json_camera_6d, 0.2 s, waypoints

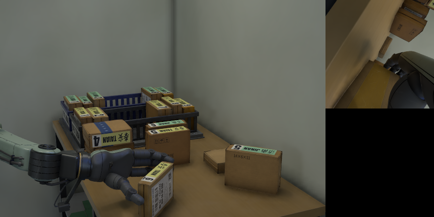R -16 184 1039, 90 31 -31, 38 -23 90, 115, tips 20 -27 139, 28 142 138, 6 139 141, -16 139 138. Base. Camera 521, -1 -96 -27
{"arm": {"position": [-0.016, 0.184, 1.039], "rotation": [-0.205, 0.924, 0.323, 0.382, -0.228, 0.896], "gripper": 0.115, "thumb": [0.020, -0.027, 0.139], "index": [0.028, 0.142, 0.138], "middle": [0.006, 0.139, 0.141], "ring": [-0.016, 0.139, 0.138]}, "base": [0.000, 0.000, 0.000]}

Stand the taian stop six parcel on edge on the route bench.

{"arm": {"position": [-0.016, 0.184, 1.039], "rotation": [-0.206, 0.924, 0.323, 0.382, -0.228, 0.896], "gripper": 0.115, "thumb": [0.019, -0.038, 0.132], "index": [0.028, 0.149, 0.132], "middle": [0.005, 0.149, 0.134], "ring": [-0.016, 0.147, 0.132]}, "base": [0.000, 0.000, 0.000]}
